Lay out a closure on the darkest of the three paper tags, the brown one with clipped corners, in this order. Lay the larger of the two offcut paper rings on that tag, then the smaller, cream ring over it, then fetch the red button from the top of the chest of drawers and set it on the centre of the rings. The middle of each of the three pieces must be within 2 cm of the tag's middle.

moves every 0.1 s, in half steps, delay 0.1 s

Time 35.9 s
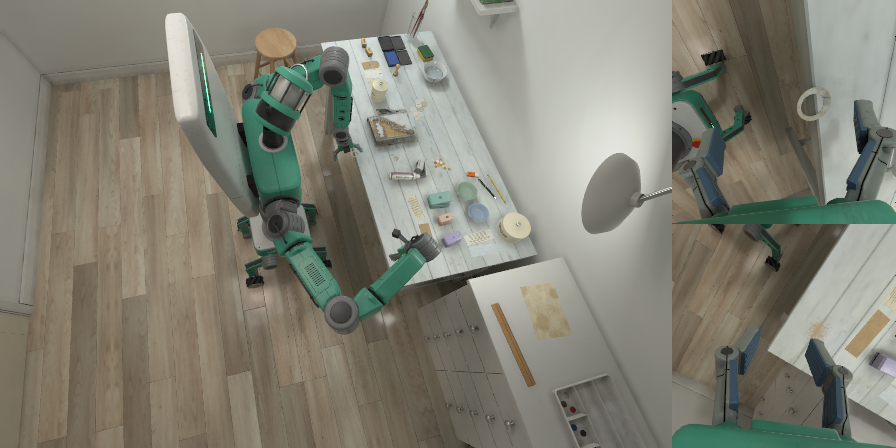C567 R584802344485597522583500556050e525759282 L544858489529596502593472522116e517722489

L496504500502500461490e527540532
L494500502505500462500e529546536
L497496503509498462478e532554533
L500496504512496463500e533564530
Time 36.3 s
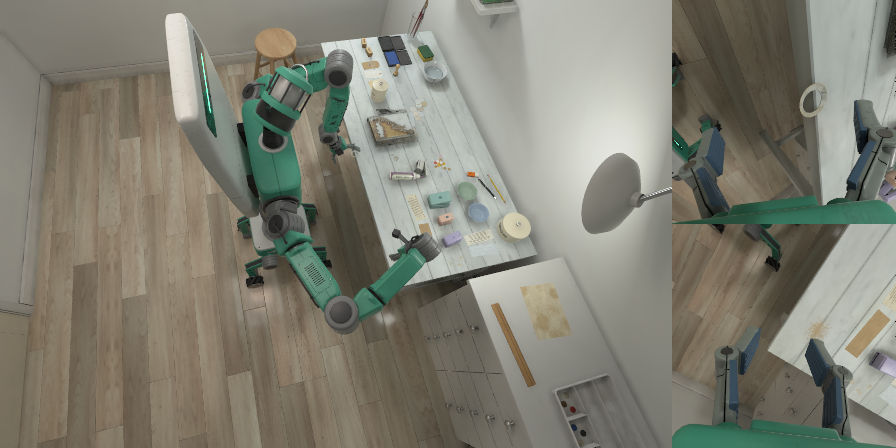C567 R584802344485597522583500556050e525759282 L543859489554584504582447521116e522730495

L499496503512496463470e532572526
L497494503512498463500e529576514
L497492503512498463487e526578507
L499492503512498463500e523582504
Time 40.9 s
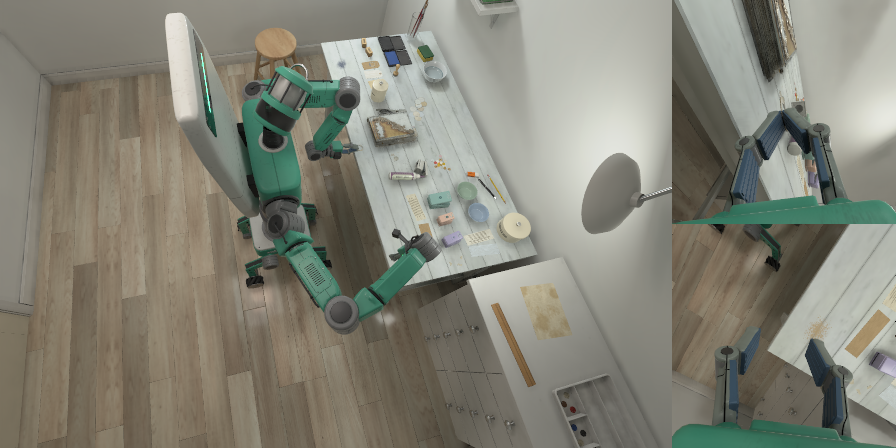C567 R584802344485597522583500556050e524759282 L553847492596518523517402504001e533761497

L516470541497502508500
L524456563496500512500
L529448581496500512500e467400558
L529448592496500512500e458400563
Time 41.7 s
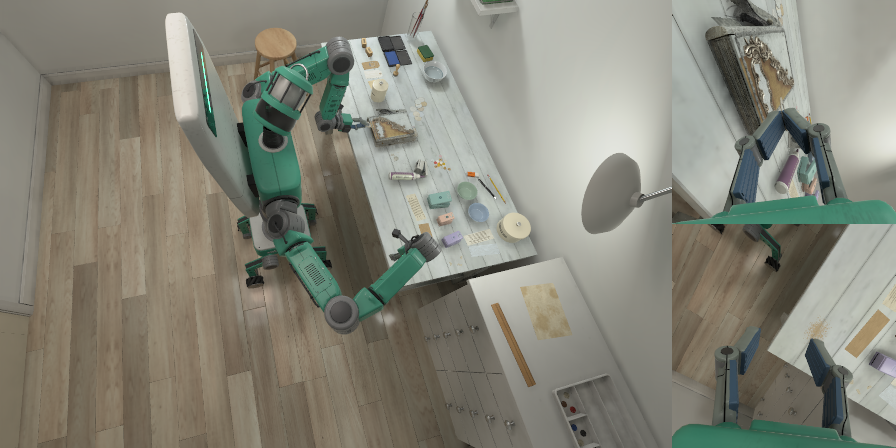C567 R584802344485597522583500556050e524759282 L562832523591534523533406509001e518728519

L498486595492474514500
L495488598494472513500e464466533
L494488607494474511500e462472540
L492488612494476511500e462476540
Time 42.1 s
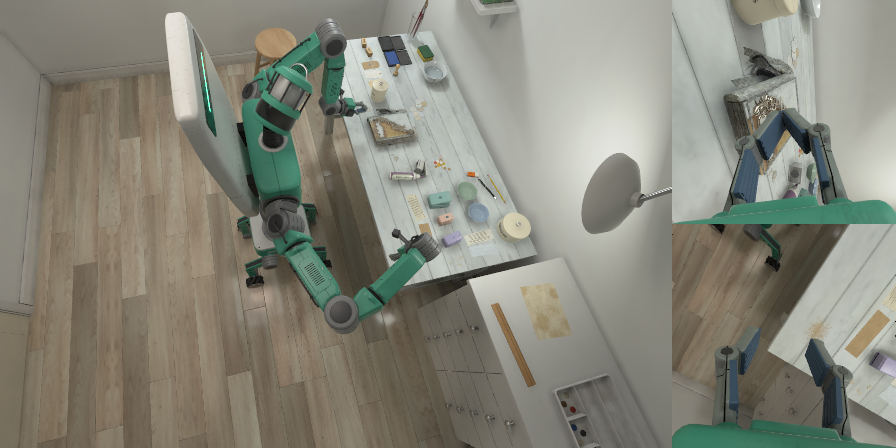C567 R584802344485596522583500556050e524759282 L562829544583544536539410520001e510721528

L493488614494478511500e467480536
L494488612495478510500e471486530
L494490612495478510500
L494490612494476511500
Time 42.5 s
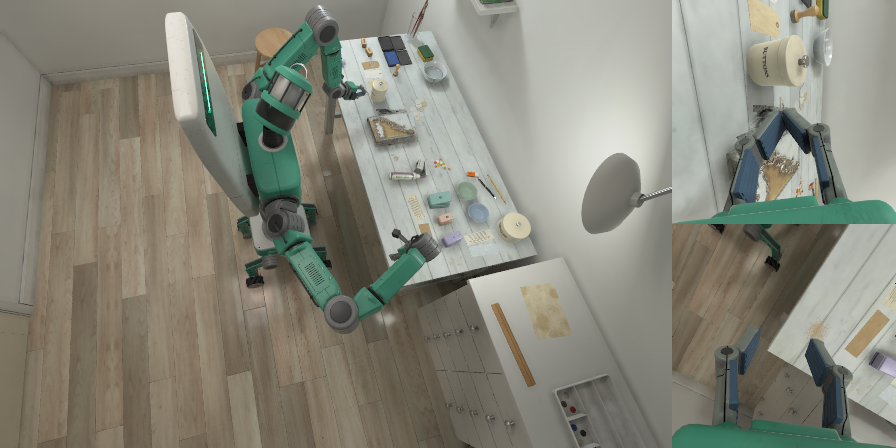C567 R584802345485597522583500556050e524759282 L562828566573551545541414529001e504717534

L494490612492472512500
L498496610494472513500e507508506
L503502608494474513500
L509510608
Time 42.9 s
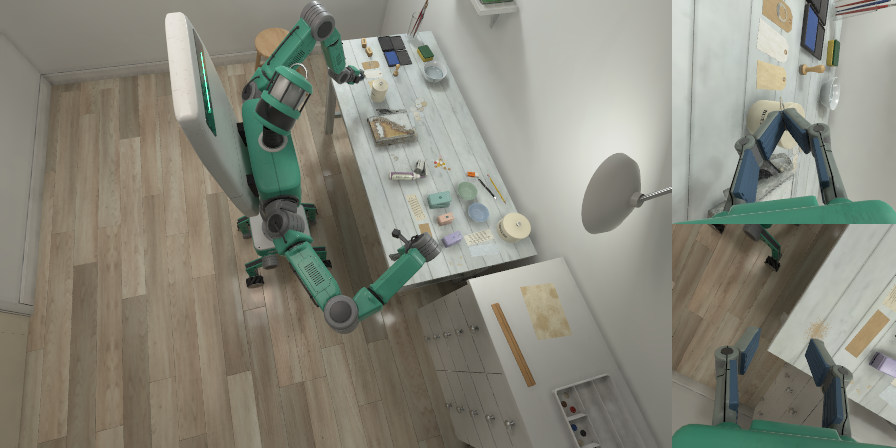C567 R584802344485597522583500556050e524759282 L561827593557560556542420543001e502719539

L518518607499494503500
L523528605
L530534600
L535540596
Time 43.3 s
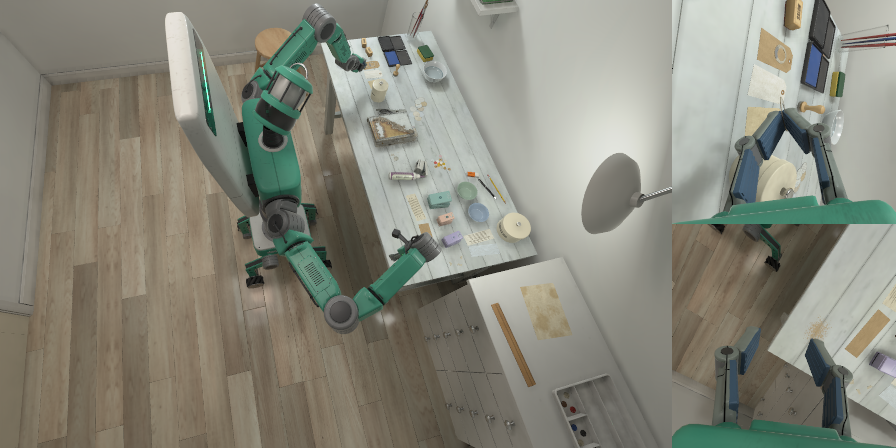C567 R584802344485597522583500556050e524759282 L565831613552563558542422546001e503727547

L537542591
L533538580
L530532566
L524530551
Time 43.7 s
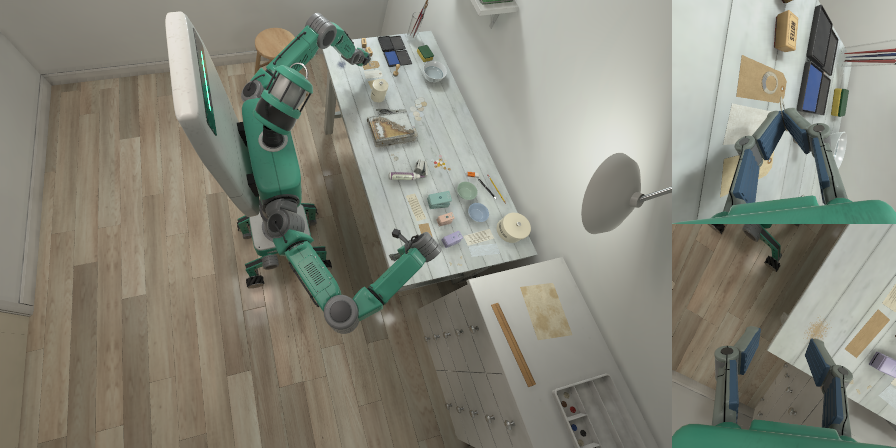C567 R584802345485597522583500556050e524759282 L573839633552563558542422547001e504744558

L523528538
L520528529
L517524521
L509514512
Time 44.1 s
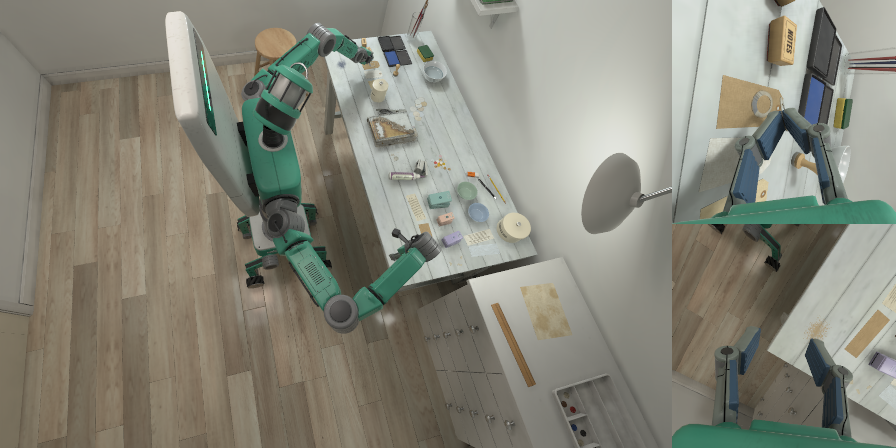C567 R584802345485597522583500556050e524759282 L579847643552562558542422546001e505760563

hold
hold
hold
L499498498
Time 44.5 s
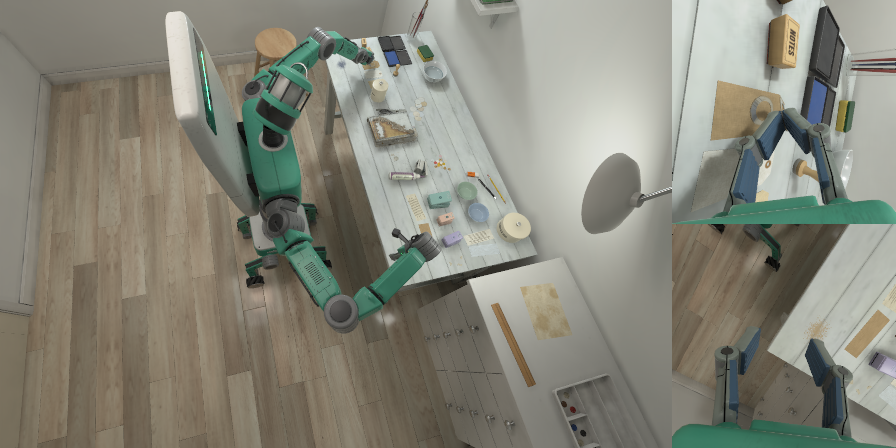C567 R584802345485597521583500556050e524759282 L580848644553562558542422546001e505762563

hold
L499502498
L499510498
L500516500501500497500
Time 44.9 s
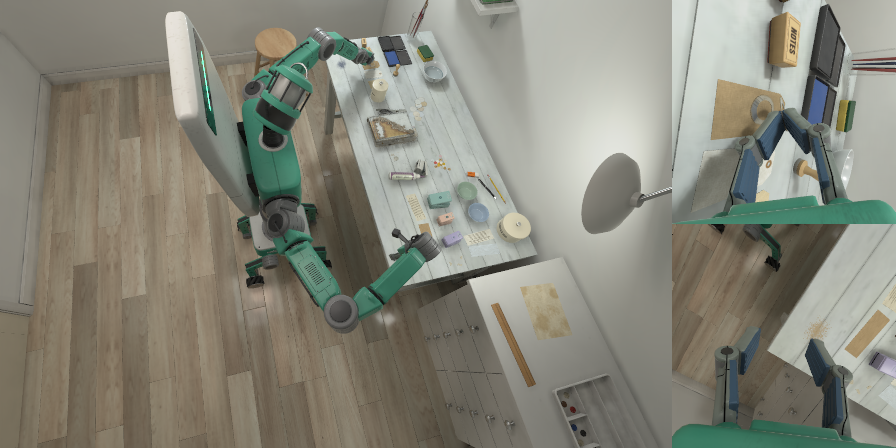C567 R584802345485597522583500556050e524759282 L580850644553562558542422546001e506763563

L498518501
L498512501500500500510
L497504499500500500508
hold
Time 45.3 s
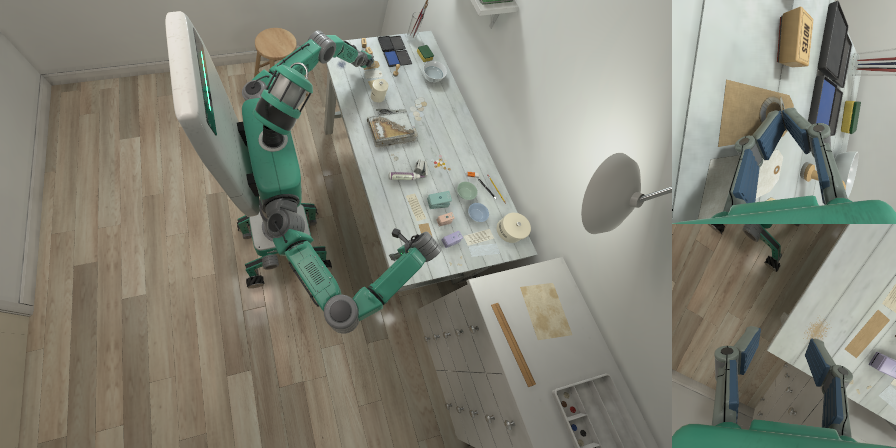C567 R584802345485597521583500556050e524759282 L580853644553562558541421546001e506766564

hold
hold
hold
hold
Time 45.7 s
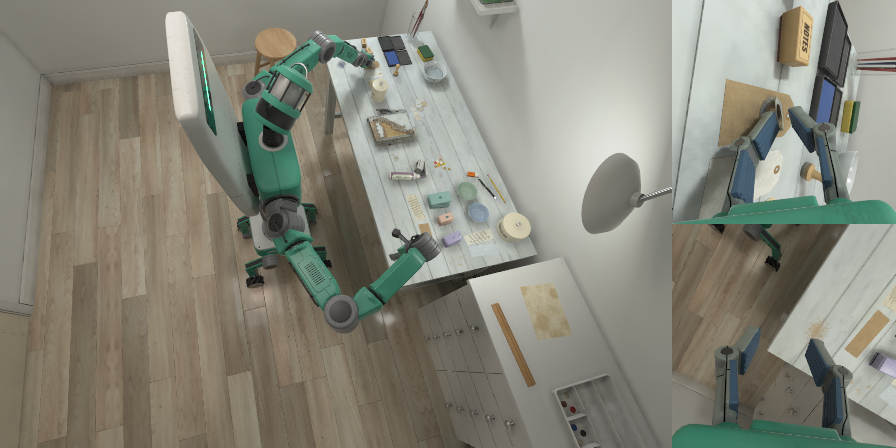C567 R584802345485597521583500556050e524759282 L580853644553561558541421546014e506766564

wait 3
L494492496
L489484487
L485474482500500500507
L485468484
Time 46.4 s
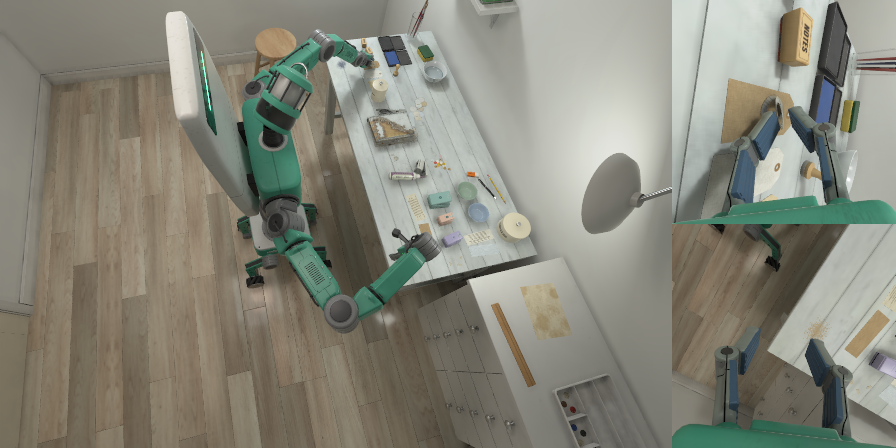C567 R584802345485597521583500556050e524759282 L579852643553561558541421546014e506763564

L486454486500500500524
L483434483
L479412478500500500513
L475400475
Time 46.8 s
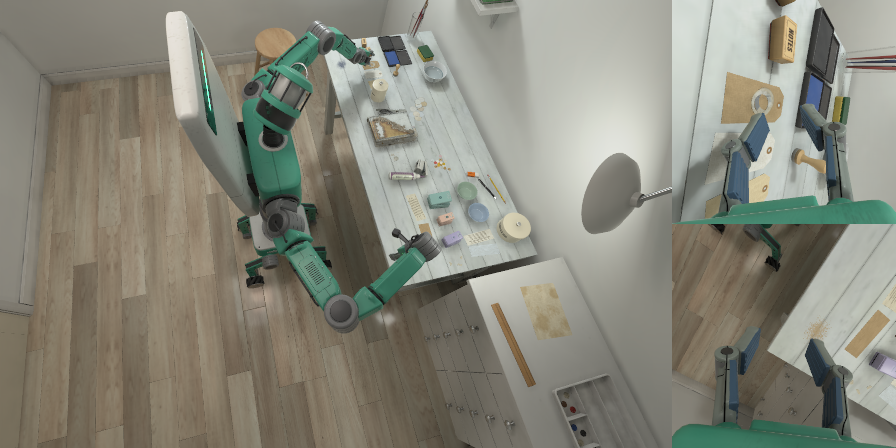C567 R584802345485597521583500556050e524759282 L576840639553561558541421546040e503746561

L469398469e473408474
L461404459e466406468
L449422447497500503500
L438446434490500508500
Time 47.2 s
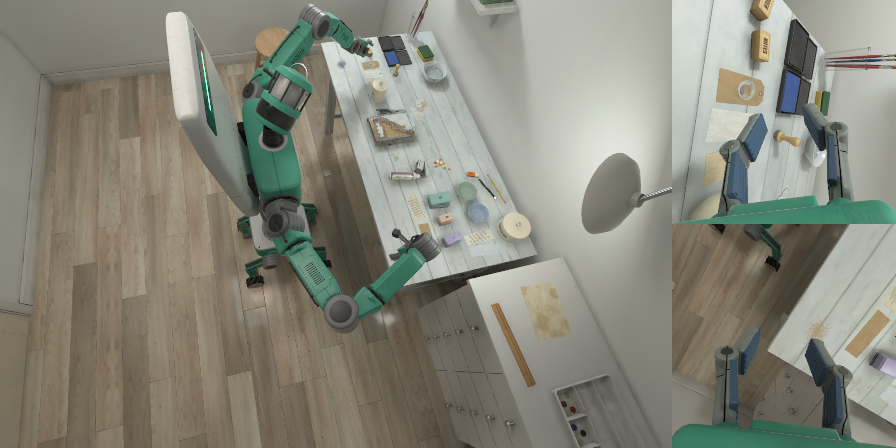C567 R584802345485597521583500556050e524759282 L570822633554561558541421545040e497730556

L430468424487500511500
L425482422488500513500
L425488422488500513500
L430492424487500511500
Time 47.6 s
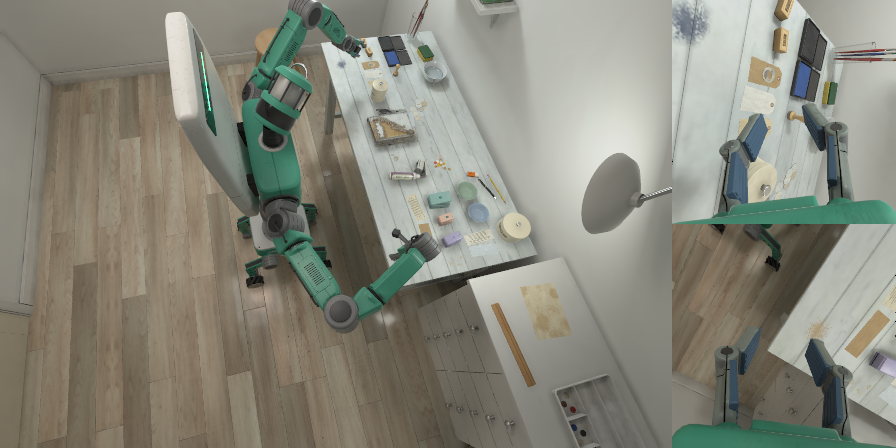C567 R584802345485597522583500556050e524759282 L553814615548570553547428551040e487710545

L439494436488500509500
L453496452490500508500
L472496472
L487498490
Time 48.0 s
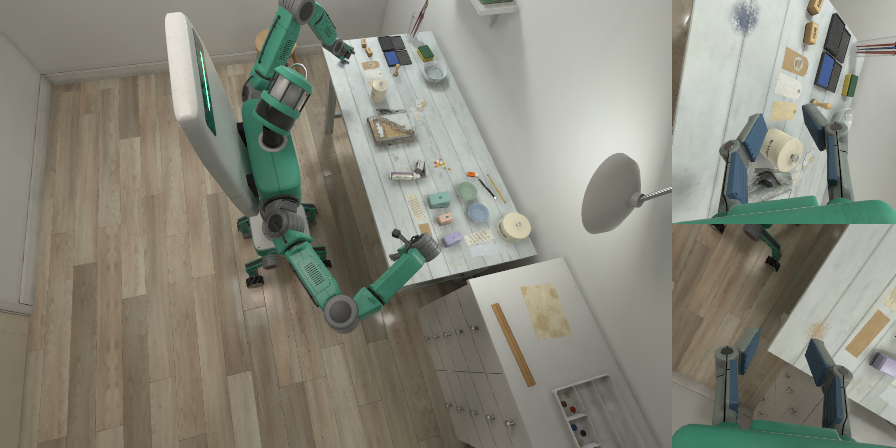C567 R584802344485597522583500556050e524759282 L543812603545575548550434556040e482704540

hold
hold
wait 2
L497498499
hold
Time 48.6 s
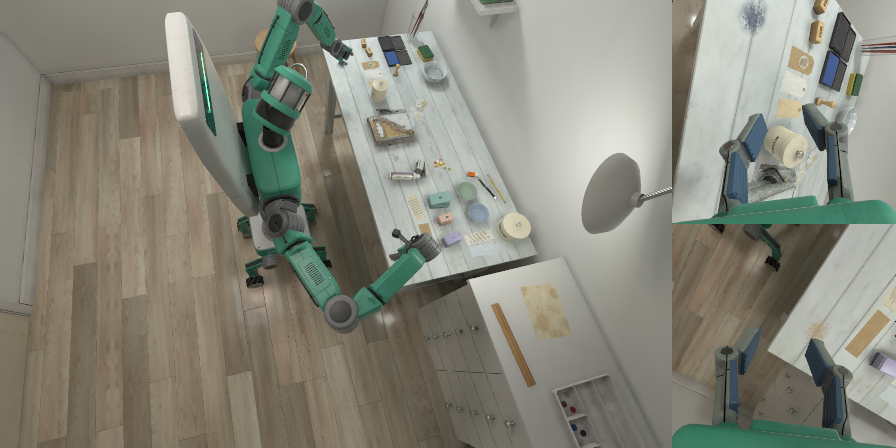C567 R584802344485597522583500556050e524759282 L541812602544576548551435556040e482703539

L498498501
hold
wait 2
L498498501 B500497501
B499492503
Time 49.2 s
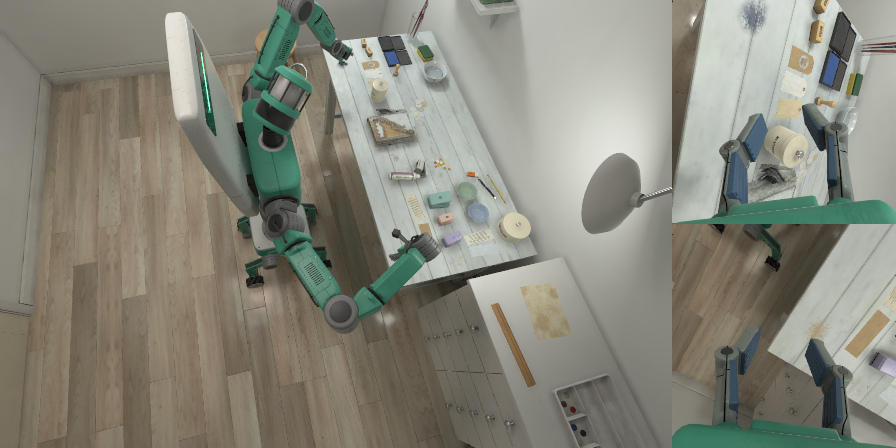C567 R584802344485597522583500556050e524759282 L541812602544576548551435556040e482703539

B497487506
B496481509
B496475511
B495470513
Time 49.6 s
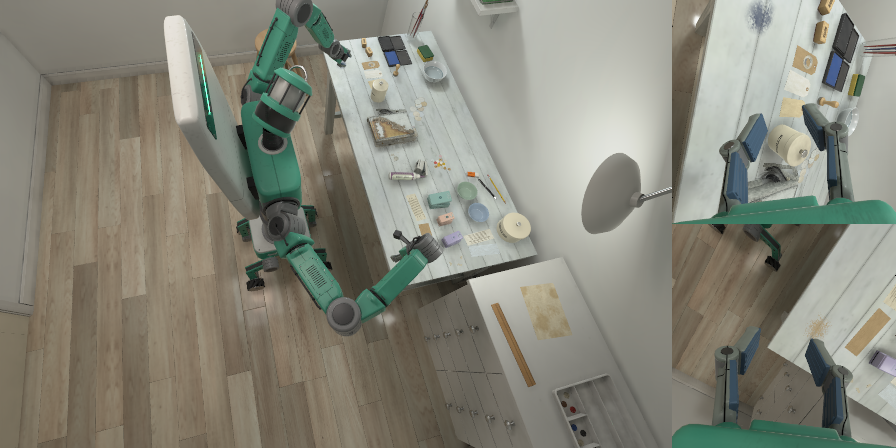C567 R585801342485597521581500558050e529759275 L538813598543576548550436558040e480703531

B494466515
B493461517
B492457519
B492452521
